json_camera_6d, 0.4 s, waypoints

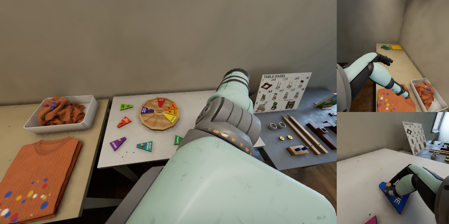R 286 88 723, -39 -7 92, 86 -37 34, 4, tips 13 26 105, 13 50 106, 6 36 62. L -507 41 37, -20 -23 95, 97 -21 15, 81, tips 13 10 103, 18 -89 104, 3 -89 105. Base. Head -54 50. Camera 633, 4 -62 -78
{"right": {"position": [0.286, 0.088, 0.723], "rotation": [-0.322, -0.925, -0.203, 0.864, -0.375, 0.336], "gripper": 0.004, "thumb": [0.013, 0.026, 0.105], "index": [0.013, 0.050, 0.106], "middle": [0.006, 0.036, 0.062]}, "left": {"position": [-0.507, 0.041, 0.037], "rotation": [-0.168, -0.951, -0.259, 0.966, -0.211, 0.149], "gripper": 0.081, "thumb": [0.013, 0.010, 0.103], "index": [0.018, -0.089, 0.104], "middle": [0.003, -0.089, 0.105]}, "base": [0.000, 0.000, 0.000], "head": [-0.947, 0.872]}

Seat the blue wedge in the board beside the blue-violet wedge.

{"right": {"position": [0.286, 0.081, 0.714], "rotation": [-0.322, -0.925, -0.203, 0.864, -0.374, 0.336], "gripper": 0.000, "thumb": [0.014, 0.033, 0.102], "index": [0.014, 0.043, 0.103], "middle": [0.006, 0.037, 0.058]}, "left": {"position": [-0.507, 0.040, 0.037], "rotation": [-0.168, -0.951, -0.259, 0.966, -0.211, 0.149], "gripper": 0.081, "thumb": [0.013, 0.010, 0.103], "index": [0.018, -0.089, 0.104], "middle": [0.003, -0.089, 0.105]}, "base": [0.000, 0.000, 0.000], "head": [-0.944, 0.871]}
